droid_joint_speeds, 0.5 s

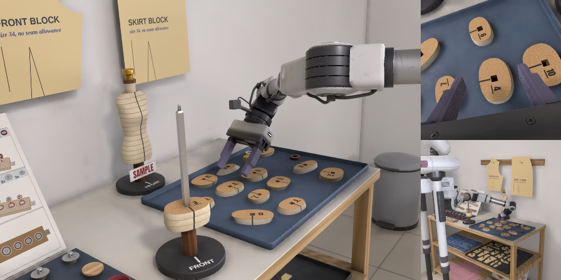R joints -37 90 109 72 118 103 -132, 834 186 823, -8 70 -71, 99 11 0, 72. Torso joints 622. Base. Camera 69 839 1213, 76 -58 -30, -62 -78 -5

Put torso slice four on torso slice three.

[0.02, -0.10, 0.06, -0.13, 0.05, -0.09, 0.00, 0.34, 0.000, 0.000, 0.000, 0.000]
